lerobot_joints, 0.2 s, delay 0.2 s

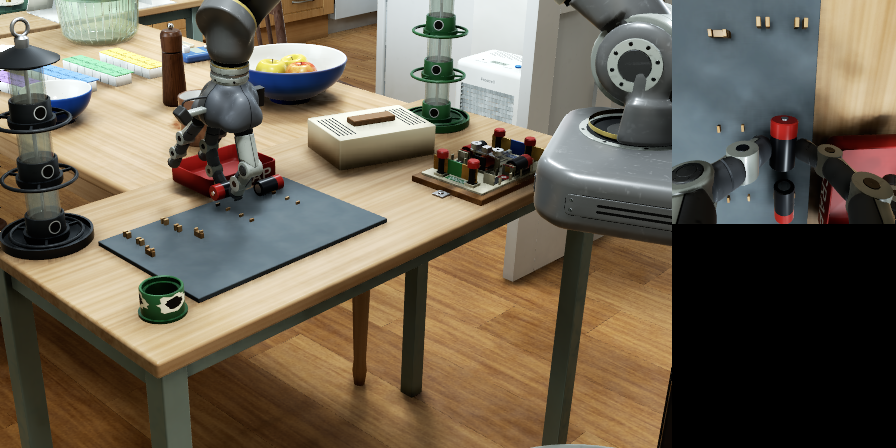R joints 7 44 12 93 -29 48 27, 679 8 814, 8 -4 -100, 89 -44 9, 18, tips 0 -23 175, 30 111 168, 0 19 178, -30 110 169. Torso joints 700. Base. Camera -20 1280 1403, 34 -84 -42, -93 -37 1
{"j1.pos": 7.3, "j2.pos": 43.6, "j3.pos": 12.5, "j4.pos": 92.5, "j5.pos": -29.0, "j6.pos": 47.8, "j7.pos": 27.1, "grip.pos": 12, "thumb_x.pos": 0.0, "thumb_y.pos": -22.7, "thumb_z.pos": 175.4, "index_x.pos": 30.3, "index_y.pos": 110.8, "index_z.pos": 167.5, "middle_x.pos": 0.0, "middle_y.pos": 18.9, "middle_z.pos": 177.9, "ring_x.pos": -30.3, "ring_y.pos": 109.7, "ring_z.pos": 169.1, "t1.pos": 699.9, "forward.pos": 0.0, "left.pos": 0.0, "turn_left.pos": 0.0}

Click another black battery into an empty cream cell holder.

{"j1.pos": 7.2, "j2.pos": 32.6, "j3.pos": 6.3, "j4.pos": 102.1, "j5.pos": -22.2, "j6.pos": 51.1, "j7.pos": 45.7, "grip.pos": 2, "thumb_x.pos": 0.0, "thumb_y.pos": -0.4, "thumb_z.pos": 165.8, "index_x.pos": 30.3, "index_y.pos": 98.0, "index_z.pos": 175.4, "middle_x.pos": 0.0, "middle_y.pos": -16.0, "middle_z.pos": 160.2, "ring_x.pos": -30.3, "ring_y.pos": 107.6, "ring_z.pos": 170.2, "t1.pos": 699.8, "forward.pos": 0.0, "left.pos": 0.0, "turn_left.pos": 0.0}
